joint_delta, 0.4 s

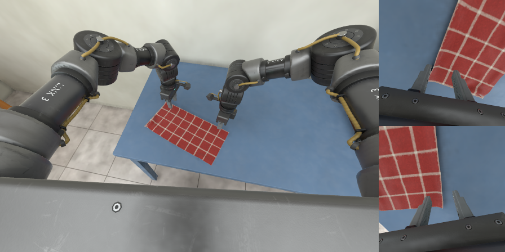R joints 88 13 -122 91 -57 -3 98, 509 -132 61, 0 1 -100, 94 -35 0, 44. L joints 83 3 -118 53 -62 12 35, 621 118 61, 0 -2 -100, -94 34 -1, 44. Torso joints 778. Base. Head 3 60. Camera 117 3 697, 50 3 -87, 5 -100 0

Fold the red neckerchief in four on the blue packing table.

R526486474513533524374508 L488596604689457376705508 B500500500
